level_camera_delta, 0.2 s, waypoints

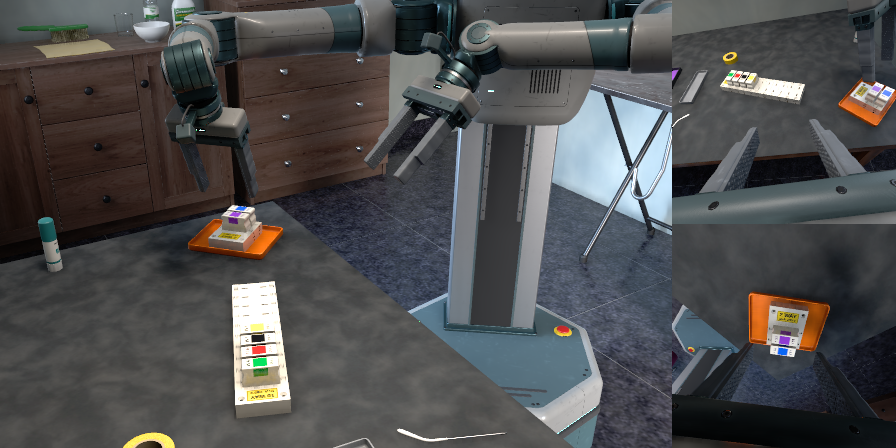R -202 491 1179, 11 93 36, -96 0 29, 86. L 79 418 1075, -63 66 -41, -54 1 84, 72. Camera 614, -1 44 90, 100 1 0

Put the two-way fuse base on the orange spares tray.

R500497500500500500500 L500499500
